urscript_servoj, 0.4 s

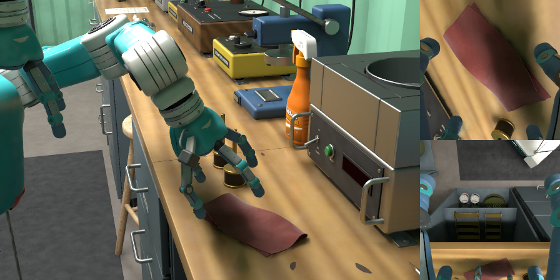R joints 136 39 -83 67 127 -106 -28, 455 -65 1086, 0 0 -100, 0 100 0, 126, tips 0 -73 123, 72 0 123, 0 72 123, -72 0 123. L joints 120 25 -90 45 -91 93 -66, 658 131 959, 34 31 -89, -24 -88 -40, 103, tips 0 62 124, 68 0 123, 0 -54 126, -69 0 123. Torso joints 251. Camera 1034 -528 1345, -48 79 -38, 85 52 -1
servoj([2.3684, 0.6776, -1.4503, 1.1689, 2.2223, -1.8573, -0.4941]) # right
rq_move(0) # right
set_thumb([0.000, -0.073, 0.123]) # right
set_index([0.072, 0.000, 0.123]) # right
set_middle([0.000, 0.072, 0.123]) # right
set_ring([-0.072, 0.000, 0.123]) # right
servoj([2.0882, 0.4449, -1.5759, 0.7885, -1.5877, 1.6298, -1.1578]) # left
rq_move(47) # left
set_thumb([0.000, 0.062, 0.124]) # left
set_index([0.068, 0.000, 0.123]) # left
set_middle([0.000, -0.054, 0.126]) # left
set_ring([-0.069, 0.000, 0.123]) # left
set_torso([0.251])

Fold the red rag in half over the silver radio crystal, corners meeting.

servoj([2.1873, 0.5224, -1.5448, 0.8643, -1.5496, 1.7332, -1.1592]) # left
rq_move(0) # left
set_thumb([0.000, 0.072, 0.123]) # left
set_index([0.073, 0.000, 0.123]) # left
set_middle([0.000, -0.073, 0.123]) # left
set_ring([-0.073, 0.000, 0.123]) # left
